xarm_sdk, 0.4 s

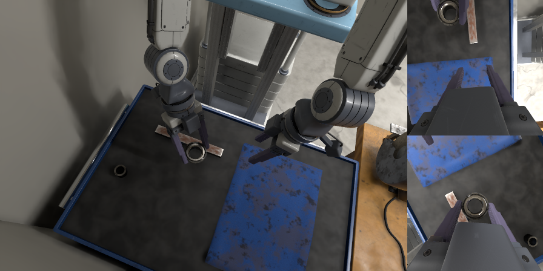R 764 -1 70, 22 36 -91, 85 -53 0, 56. L 716 139 108, 0 -26 -96, -100 0 0, 50. Camera 981 62 629, -43 -9 -90, -35 93 7
right.set_servo_cartesian([763.6, -0.7, 69.9, 180.0, -24.8, 58.2])
right.set_gripper_position(596)
left.set_servo_cartesian([715.8, 139.0, 107.9, 180.0, -15.2, -89.8])
left.set_gripper_position(527)

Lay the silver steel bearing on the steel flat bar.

right.set_servo_cartesian([715.6, 33.9, 44.8, 179.8, -24.8, 69.9])
right.set_gripper_position(493)
left.set_servo_cartesian([715.9, 139.0, 107.7, 180.0, -15.1, -89.8])
